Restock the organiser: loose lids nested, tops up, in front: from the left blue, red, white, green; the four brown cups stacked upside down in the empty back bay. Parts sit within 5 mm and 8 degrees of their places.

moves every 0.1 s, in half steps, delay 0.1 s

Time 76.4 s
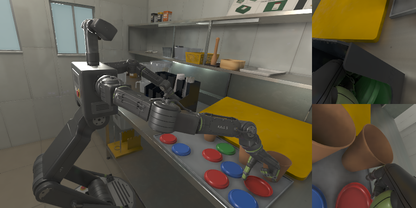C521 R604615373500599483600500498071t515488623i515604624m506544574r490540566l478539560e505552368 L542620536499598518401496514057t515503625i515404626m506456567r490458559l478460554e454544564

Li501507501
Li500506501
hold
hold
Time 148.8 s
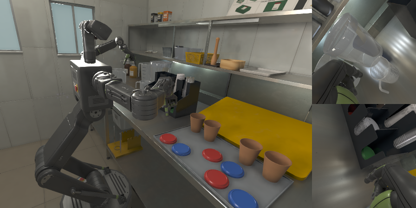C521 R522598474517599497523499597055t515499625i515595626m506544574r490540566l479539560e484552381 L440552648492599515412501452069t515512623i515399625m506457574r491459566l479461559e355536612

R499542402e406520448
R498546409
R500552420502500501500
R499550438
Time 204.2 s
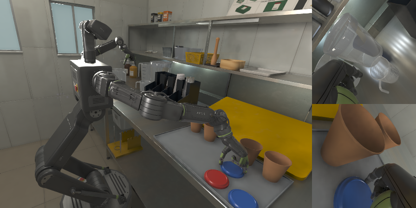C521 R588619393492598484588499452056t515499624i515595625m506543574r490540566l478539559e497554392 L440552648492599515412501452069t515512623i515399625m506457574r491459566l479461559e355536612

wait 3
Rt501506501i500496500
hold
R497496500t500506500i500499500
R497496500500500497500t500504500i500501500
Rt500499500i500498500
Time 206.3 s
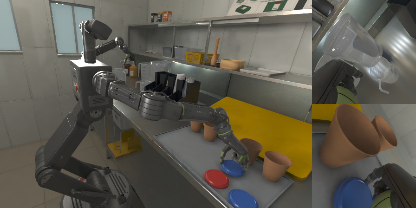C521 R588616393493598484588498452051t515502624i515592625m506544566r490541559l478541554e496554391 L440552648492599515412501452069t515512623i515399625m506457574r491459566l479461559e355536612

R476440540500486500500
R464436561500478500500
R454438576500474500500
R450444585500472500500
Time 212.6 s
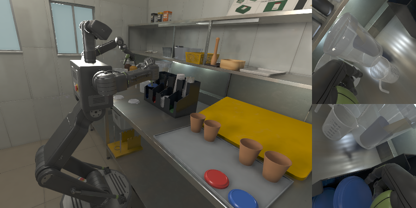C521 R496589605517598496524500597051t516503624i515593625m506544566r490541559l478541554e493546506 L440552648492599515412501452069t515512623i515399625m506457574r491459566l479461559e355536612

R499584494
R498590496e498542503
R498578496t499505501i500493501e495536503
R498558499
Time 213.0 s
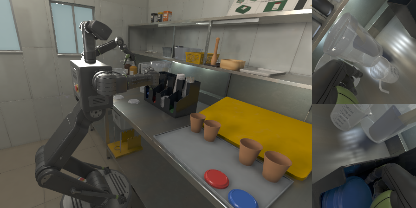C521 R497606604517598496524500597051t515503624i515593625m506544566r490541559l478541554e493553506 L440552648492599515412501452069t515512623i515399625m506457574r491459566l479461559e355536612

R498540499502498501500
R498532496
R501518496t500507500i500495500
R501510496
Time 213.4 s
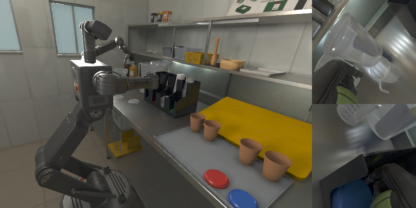C521 R496615604517598496523500597051t515502625i515592625m506544566r490541559l478541554e493559506 L440552648492599515412501452069t515512623i515399625m506457574r491459566l479461559e355536612

hold
hold
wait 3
R498496496t500504500i501495501
R498494496t500501500i500499500
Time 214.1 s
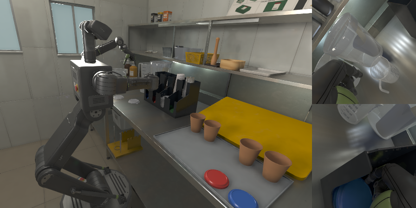C521 R497615604517598496523500597051t515503625i515593625m506544566r490541559l478541554e493560506 L440552648492599515412501452069t515512623i515399625m506457574r491459566l479461559e355536612

Rt500499500i500501500
R500496497t500497500i500504500
Rt500495500i500505500
Rt500493500i500506500m500499504r500500502l500499502
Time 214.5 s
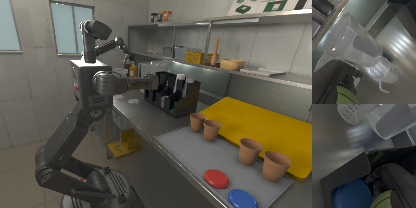C521 R497615604517598496523500597057t515499624i515597625m506544566r490541559l478541554e493559506 L440552648492599515412501452069t515512623i515399625m506457574r491459566l479461559e355536612

Ri500503500m500499505r500501503l501498503
Rt500495500i500503500m500500506r500500504
Rm500500504l501499503
Rm500500503r500500502
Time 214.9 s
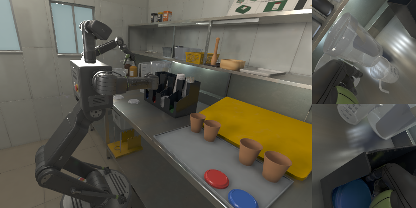C521 R496615604517598496523500597066t514492624i515602625m506544573r490541563l479539557e493559506 L440552648492599515412501452069t515512623i515399625m506457574r491459566l479461559e355536612

Rr500500502l500500502
hold
Rr500499501l500500501
Rr500499501
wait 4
R500488497t500505500i500495501
R500476497
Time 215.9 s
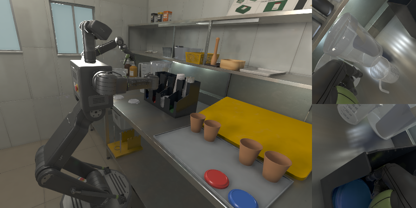C521 R496615604517598496523500597064t515493625i515601625m506544574r490540566l478539559e493559506 L440552648492599515412501452069t515512623i515399625m506457574r491459566l479461559e355536612

R501452496500502500500t500504500i500495500
R501430496i500499500
R500406497t500505501i500495501m500500498r500500498l501501498
R500392497t500502500i500499500m500500501r501500500l501500500e495442503
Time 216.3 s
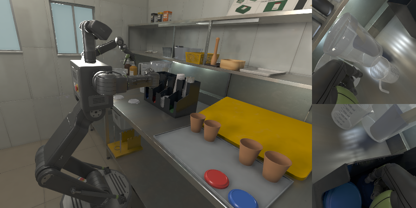C521 R497601604517598496524500597056t515498625i515596626m506544574r490540565l479539559e493552505 L440552648492599515412501452069t515512623i515399625m506457574r491459566l479461559e355536612

R495390493501500498500t500505501i500495501m500500498r500500499l500500499e495438503
R490396484501502498500m500500497r500500497l500500498e499444494
R489416463500506500500t500497499i500503499m500500501r500500501l500500501e513452480
R495440439500512500500t500501500i500500499m500500501r500500501l500500501
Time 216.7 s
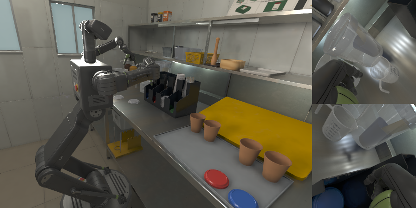C521 R495580601517598496525499597051t515502625i515592627m506543572r490540564l479539558e495540503 L440552648492599515412501452069t515512623i515399625m506457574r491459566l479461559e355536612

R509462415500518500500t500502500i500498500m500500499r500501499l500501499
R524476399500524500500t500498500i500502500m500500501r500500501l500500501
R533484391500528500500t500497499i500503499
R537486389500528500500e545482421
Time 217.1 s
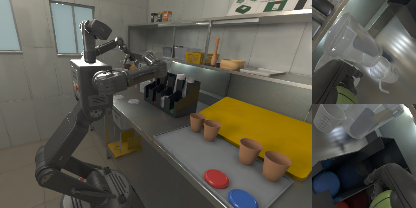C521 R499574581517598494541498591054t515500625i515594626m506543574r490540565l478539559e506536488 L440552648492599515412501452069t515512623i515399625m506457574r491459566l479461559e355536612

R537488389499528502500e539482419
R537490389499530502500e533488424
R536492391499530502500e528492423
R538492392497530500500
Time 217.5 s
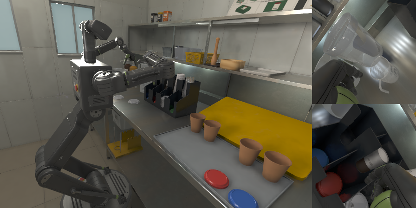C521 R506572558515599491559498581055t515499624i515595625m506543574r490540566l478539560e513532470 L440552648492599515412501452069t515512623i515399625m506457574r491459566l479461559e355536612

R537496389497528500500
R537498389500528500500
R537498389500530500500
R537498389499530502500e505500414
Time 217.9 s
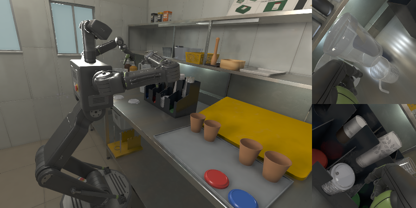C521 R514571535513599488575498566055t515499624i515595625m506543574r490540566l478539560e517533452 L440552648492599515412501452069t515512623i515399625m506457574r491459566l479461559e355536612

R539502390497528500500e500500410
R539504390498528499500
R536506391500528500500
R536506391499528502500
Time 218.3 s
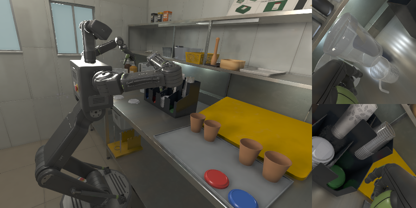C521 R521572515510598486586498552055t515499624i515595625m506543574r490540566l478539560e517534437 L440552648492599515412501452069t515512623i515399625m506457574r491459566l479461559e355536612

R536508391499528502500
R536510391500530500500
R536512391498530499500e468516415
R537512393498528499500
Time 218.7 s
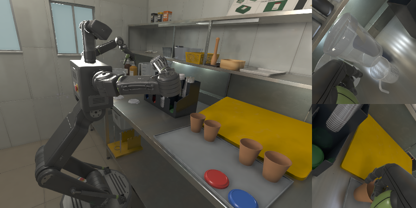C521 R529574491506599484595499532055t515499624i515595625m506543574r490540566l478539560e512539417 L440552648492599515412501452069t515512623i515399625m506457574r491459566l479461559e355536612

R535514395500528500500
R537518393499528502500
R537520393499528502500
R535520395500528500500
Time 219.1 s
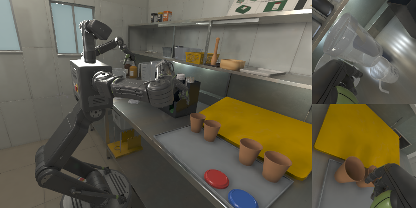C521 R537578468502599483599500512055t515499624i515595625m506543574r490540566l478539560e503544400 L440552648492599515412501452069t515512623i515399625m506457574r491459566l479461559e355536612

R535522395498528499500
R534524397498528499500
R534526397498528499500
R534528397500528500500
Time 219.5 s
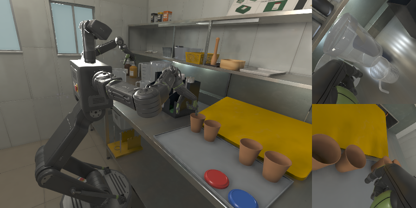C521 R545584443499598483599499488055t515499624i515595625m506543574r490540566l478539560e489550385 L440552648492599515412501452069t515512623i515399625m506457574r491459566l479461559e355536612

R535530395500528500500
R536532398500528500500
R534534399498528499500
R534536399500528497500e473512483 Le500498500
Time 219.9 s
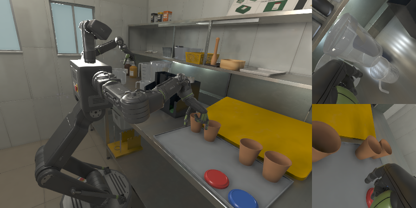C521 R552590423495599484595500470055t515499624i515595625m506543574r490540566l478539560e482551380 L440552648492599515412501452069t515512623i515399625m506457574r491459566l479461559e355536612

R536538401500526497500
R535540402500522500500
R532546403500514500500
R532548405498508499500
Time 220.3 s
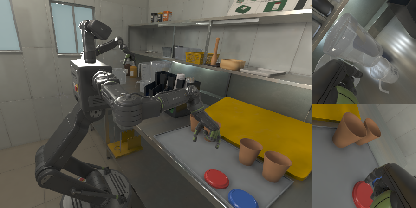C521 R559599402492599485589500454055t515499624i515595625m506543574r490540566l478539560e477553377 L440552648492599515412501452069t515512623i515399625m506457574r491459566l479461559e355536612

R529552413
R526554423500500500500
R519544444
R513530464
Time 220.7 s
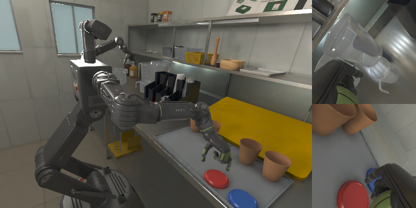C521 R565612382491598485588500452055t515499624i515595625m506543574r490540566l478539560e475553376 L440552648492599515412501452069t515512623i515399625m506457574r491459566l479461559e355536612

R506516487
hold
hold
hold
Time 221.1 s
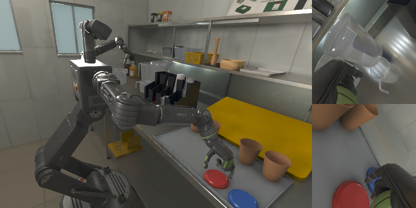C521 R566614380492598484588500452055t515499624i515595625m506543574r490540566l478539560e476553376 L440552648492599515412501452069t515512623i515399625m506457574r491459566l479461559e355536612

hold
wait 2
R498498503
hold
hold
